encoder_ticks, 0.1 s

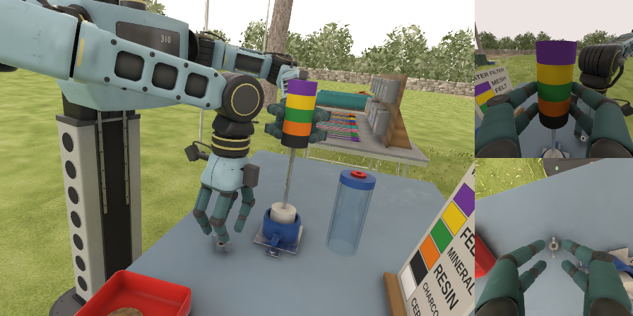R joints 92 42 -103 102 -91 78 152, 470 -159 50, 0 0 -100, 4 100 0, 23, tips 18 -20 131, 19 20 131, -19 20 131, -19 -20 131. L joints 83 44 -102 104 -122 -16 -68, 533 -46 223, 37 -93 0, -93 -37 0, 40, tips 19 29 131, 19 -28 131, -19 -28 130, -19 28 130. Torso joints 629. Base. Camera 699 -519 320, -48 81 -32, 84 53 9
3092,2527,871,3204,1009,2932,3774,23,18,-20,131,19,20,131,-19,20,131,-19,-20,131,2994,2543,889,3230,664,1867,1272,40,19,29,131,19,-28,131,-19,-28,130,-19,28,130,629,0,0,2048

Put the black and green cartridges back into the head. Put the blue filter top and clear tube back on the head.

3092,2527,871,3204,1009,2932,3774,24,18,-20,131,19,20,131,-19,20,131,-19,-20,131,2986,2541,890,3226,663,1863,1266,25,19,16,128,19,-5,124,-19,-5,122,-19,6,124,629,0,0,2048
